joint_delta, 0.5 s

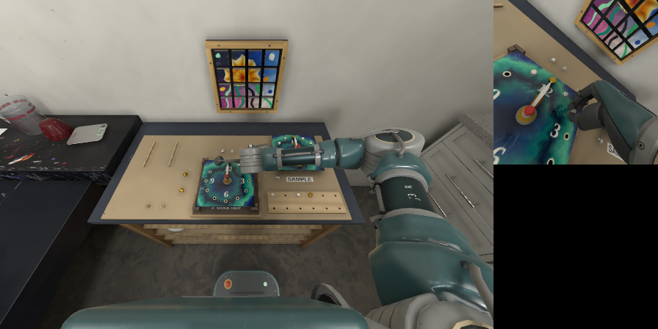R joints 78 29 -106 108 34 -72 95, 520 1 878, -1 1 -100, 100 1 -1, 3, tips 16 38 124, 24 54 125, 6 57 125, -10 43 56, -22 41 51. Torso joints 742. Base. Head 0 54. Camera 127 -3 1454, 59 0 -81, 0 -100 0

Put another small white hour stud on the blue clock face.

R493499498496492503502497t501516494i498494498m499490495r500500499l500500500 B500500500
